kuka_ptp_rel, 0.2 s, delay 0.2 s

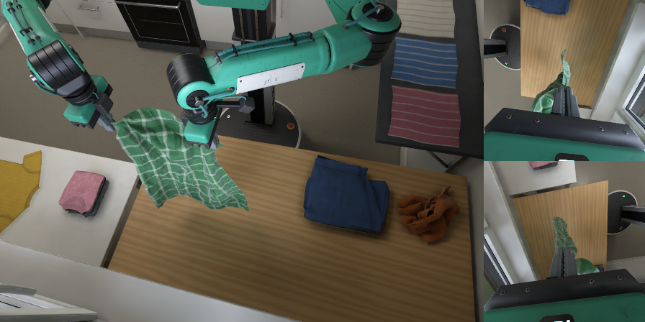R joints 98 30 -88 81 96 -97 -39, 674 -160 1368, 0 0 -100, -100 -1 0, 2. L joints 95 24 -83 79 92 -100 -34, 672 109 1370, 1 1 -100, 100 0 1, 3. Torso joints 922. Base. Camera 981 314 1984, -40 -19 -90, -24 97 -9

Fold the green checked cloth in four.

R: GRIP(0.0)
L: GRIP(6.1)
